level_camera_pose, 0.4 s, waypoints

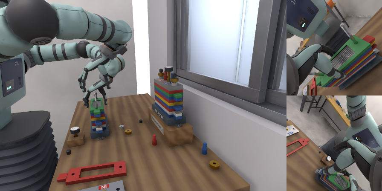R -172 138 594, 0 100 1, -97 1 -26, 71, tips 13 -2 104, 20 81 105, 6 81 105. L -228 254 757, 0 100 -1, 97 0 25, 69, tips 13 1 104, 20 -80 105, 5 -81 105. Base. Camera 1180, -1 28 96, 100 5 0
R457535399500600501403501474071t500500500i500500500m500500500 L443564439500600499597500525069t500500500i500500500m500500500 B500500500

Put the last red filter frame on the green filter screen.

R457538387501600501424501435071t500499500m500499500 L440549450500600499584500554072t500501500i500499500m500498500
